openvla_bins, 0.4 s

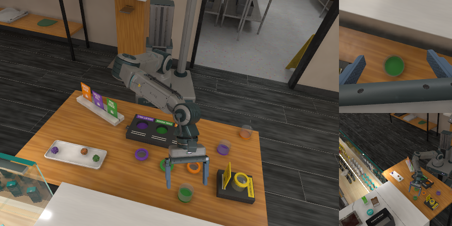R 57 225 715, 1 99 13, -98 3 -17, 110. Camera 748, 10 -73 -68

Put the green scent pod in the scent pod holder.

132 135 139 128 128 128 176
